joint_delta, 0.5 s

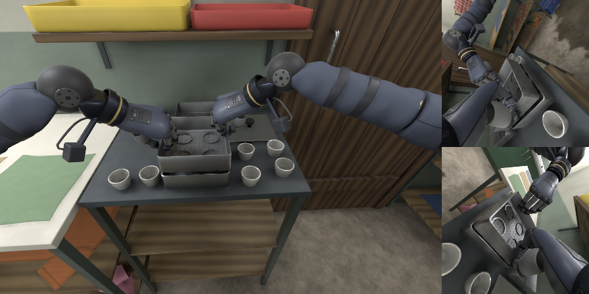R joints 98 33 -85 94 99 -55 -41, 576 -14 103, 42 3 -91, -7 100 0, 0, tips 15 38 124, 20 50 125, 4 50 125, -13 50 121, -28 49 109. L joints 87 56 -69 115 95 -64 -35, 511 146 104, 42 3 -91, -6 100 0, 0, tips 15 -41 124, 19 -52 125, 5 -53 125, -12 -54 122, -27 -49 109. Torso joints 496. Base. Head 0 40. Camera 136 0 417, 77 0 -64, 0 -100 0

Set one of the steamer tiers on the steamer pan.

R492504497507490508505500t502532484i499480490m501490494r501493496l500500500 L488505496507489510502500t505470486i500518492m500509495r501504498l500500500 B500500500 E501500
